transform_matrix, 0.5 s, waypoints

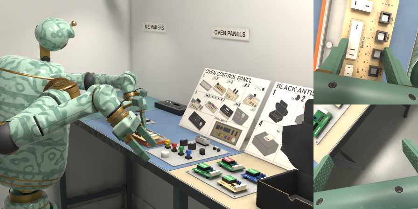R 228 -585 137, 53 -42 -74, -65 -76 -3, 110. L 462 -106 44, 0 -42 -91, -100 1 0, 55. Base. Camera -386 -1607 556, 52 82 -23, 85 -53 0
right matrix: 0.552 -0.647 0.526 0.228 -0.491 -0.762 -0.422 -0.585 0.674 -0.025 -0.739 0.137; gripper: 0.110
left matrix: -0.010 -1.000 -0.003 0.462 -0.905 0.010 -0.425 -0.106 0.425 -0.001 -0.905 0.044; gripper: 0.055
base: 0.000 0.000 0.000

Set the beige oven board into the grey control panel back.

right matrix: 0.551 -0.647 0.527 0.228 -0.491 -0.762 -0.422 -0.585 0.674 -0.026 -0.738 0.137
left matrix: -0.006 -1.000 -0.015 0.486 -0.903 0.012 -0.430 -0.091 0.431 0.011 -0.903 0.048; gripper: 0.044
